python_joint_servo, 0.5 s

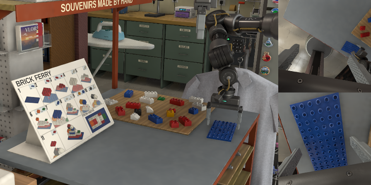R joints 86 44 -122 136 -66 -26 -80, 323 -290 32, 0 0 -100, 98 -22 0, 110. L joints 155 -7 -136 95 -25 60 -159, 457 5 448, 0 0 -100, 0 -100 0, 110. Torso joints 778. Base. Camera 509 1287 639, 10 -95 -30, -99 -11 3
right.servo_j([1.510, 0.764, -2.134, 2.373, -1.158, -0.457, -1.397])
right.gripper.move(0.110)
left.servo_j([2.711, -0.122, -2.369, 1.656, -0.441, 1.050, -2.773])
left.gripper.move(0.110)
torso.move(0.778)
base.move(0.000, 0.000, 0.000)

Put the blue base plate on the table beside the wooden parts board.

right.servo_j([1.473, 0.761, -2.158, 2.328, -1.112, -0.493, -1.448])
left.servo_j([2.713, -0.122, -2.369, 1.652, -0.441, 1.054, -2.774])
torso.move(0.776)
